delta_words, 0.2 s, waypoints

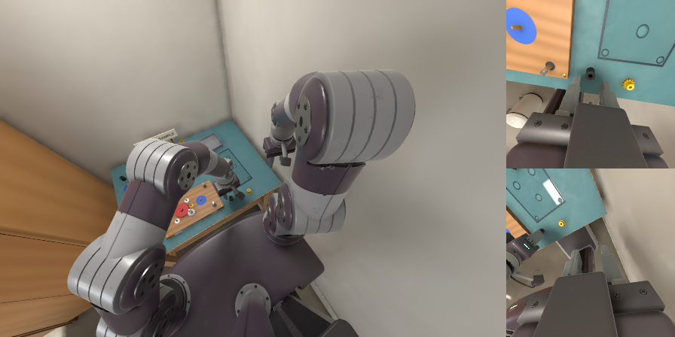R 85 521 349, 0 100 0, 97 -1 26, 36. L -104 699 297, 0 100 0, 85 0 53, 36. Base. Camera 766, 0 85 52, 100 0 0

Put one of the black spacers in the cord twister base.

R right 0 L down 4 B500500500
